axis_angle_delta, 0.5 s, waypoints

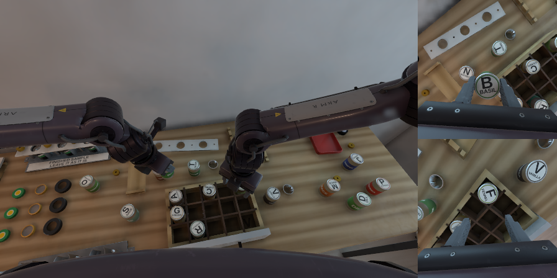R 363 -87 134, 0 0 -100, -57 -82 0, 66. L 418 140 185, 25 -18 -95, -57 -82 0, 45. Base. Head 0 55. Camera 128 1 743, 57 0 -82, 0 -100 0

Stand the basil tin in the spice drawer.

right position: 0.4 -13.4 -2.1; rotation: -0.75 0.66 -0.02 0.2
left position: -5.3 -8.2 -2.1; rotation: 0.29 0.84 -0.45 0.1; gripper: 3.5
base: 0.0 0.0 0.0
head: -0.1 -0.1
